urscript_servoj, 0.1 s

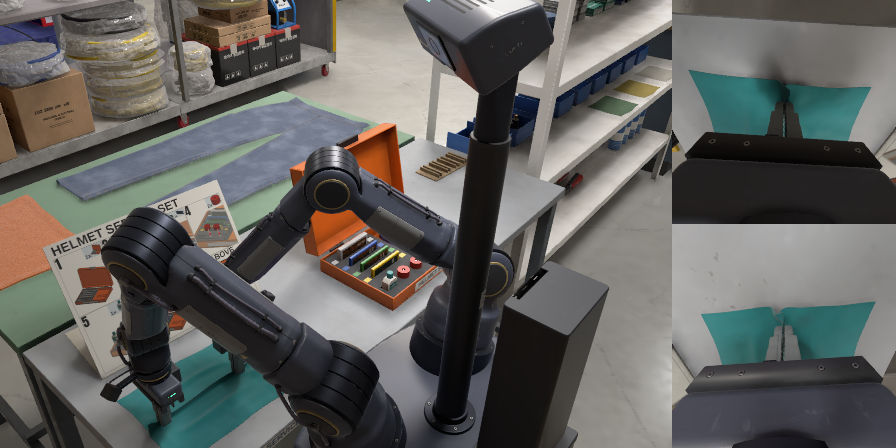R joints -52 70 -20 86 6 40 -51, 414 121 13, 0 1 -100, -100 3 0, 2. L joints 15 39 -2 110 -38 30 -76, 419 304 13, 0 0 -100, 100 -4 0, 2. Torso joints 548. Base. Camera -364 670 976, 56 -62 -54, -74 -67 0
servoj([-0.9161, 1.2169, -0.3444, 1.4935, 0.1124, 0.6938, -0.8860]) # right
rq_move(250) # right
servoj([0.2677, 0.6814, -0.0379, 1.9188, -0.6564, 0.5266, -1.3331]) # left
rq_move(250) # left
set_torso([0.548])
set_base([0.000, 0.000, 0.0000])

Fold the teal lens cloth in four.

servoj([-0.9207, 1.1844, -0.3495, 1.4922, 0.1039, 0.7303, -0.8838]) # right
rq_move(245) # right
servoj([0.2688, 0.6435, -0.0164, 1.9153, -0.6356, 0.5715, -1.3508]) # left
rq_move(244) # left
set_base([0.000, 0.000, -0.0001])
